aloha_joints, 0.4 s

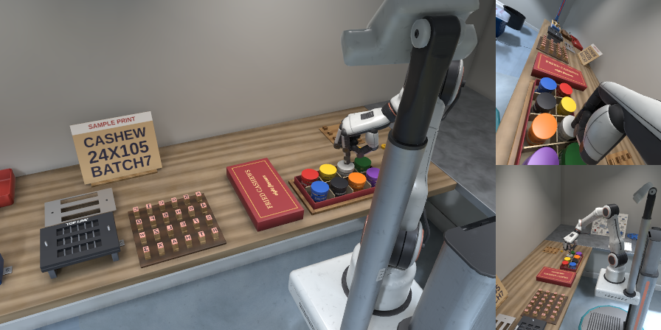R joints 42 17 110 21 85 -150, 491 -173 83, 7 11 -99, 49 86 13, 0, tips 30 62 114, 25 67 176, 9 62 105, -15 57 94, -31 55 85. Torso joints 443. Camera -435 537 914, 74 -29 -61, -35 -93 1
[0.729, 0.295, 1.921, 0.373, 1.492, -2.615, 0.00, 0.030, 0.062, 0.114, 0.025, 0.067, 0.176, 0.009, 0.062, 0.105, -0.015, 0.057, 0.094, -0.031, 0.055, 0.085, 0.443]

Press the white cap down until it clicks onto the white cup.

[0.731, 0.312, 1.929, 0.389, 1.476, -2.631, 0.00, 0.030, 0.063, 0.114, 0.024, 0.068, 0.177, 0.009, 0.062, 0.105, -0.015, 0.057, 0.095, -0.031, 0.055, 0.085, 0.443]
